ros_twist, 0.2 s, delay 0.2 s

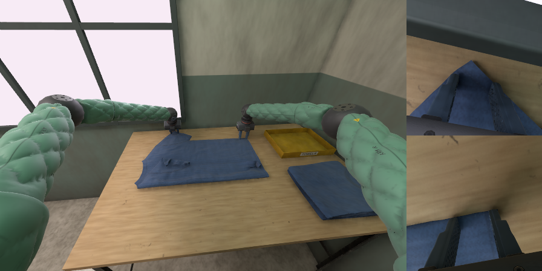R 1023 -153 14, 0 0 -100, 23 -97 0, 38. L 1017 350 17, 40 9 -91, 24 -97 0, 39. Base. Head 8 35. Camera 154 14 631, 80 11 -58, 14 -99 0

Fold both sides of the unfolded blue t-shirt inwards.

right_twist: {linear: {x: -0.001, y: 0.010, z: -0.001}, angular: {x: 0.01, y: 0.01, z: 0.00}}
right_gripper: {position: 0.032}
left_twist: {linear: {x: 0.003, y: 0.001, z: -0.001}, angular: {x: 0.00, y: 0.00, z: 0.00}}
left_gripper: {position: 0.033}
cmd_vel: {linear: {x: 0.000, y: 0.000}, angular: {z: 0.00}}
head: {pan: 0.00, tilt: 0.00}
